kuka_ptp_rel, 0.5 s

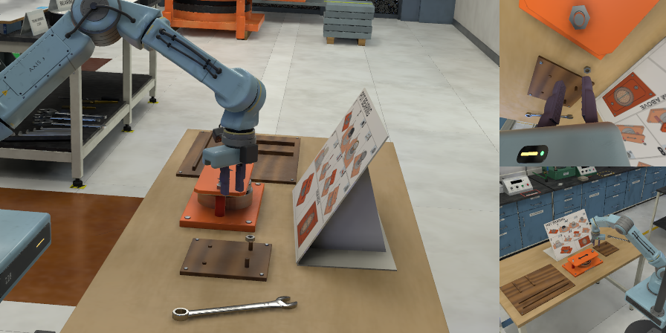R joints -39 44 -44 88 13 72 11, 609 120 98, 1 -1 -100, 69 72 0, 27. Torso joints 459. Base. Camera 770 -1450 641, -8 95 -30, 99 10 4

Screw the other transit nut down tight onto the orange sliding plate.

PTP_REL {A1 11.29, A2 -1.08, A3 15.80, A4 -1.53, A5 -9.06, A6 -5.95, A7 -45.37}
